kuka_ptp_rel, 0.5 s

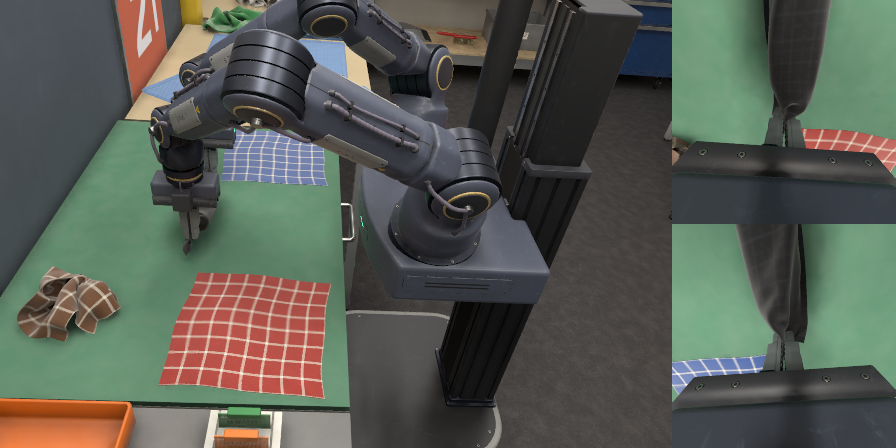R joints -49 72 -64 93 -128 -54 65, 502 -118 800, 0 0 -100, 100 -1 0, 3. L joints 6 56 28 91 -54 57 -39, 503 91 799, 0 0 -100, -100 1 0, 3. Torso joints 475. Base. Camera 292 875 1443, -6 -79 -61, -100 2 7

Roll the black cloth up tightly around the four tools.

R: PTP_REL {A1 0.18, A2 0.13, A3 0.04, A4 -0.30, A5 -0.04, A6 -0.13, A7 0.10}
L: PTP_REL {A1 0.01, A2 0.19, A3 -0.01, A4 -0.30, A5 0.05, A6 0.11, A7 -0.18}
L: GRIP(0.8)
SET_base({forward -0.1, left 0.0, turn_left -0.01})
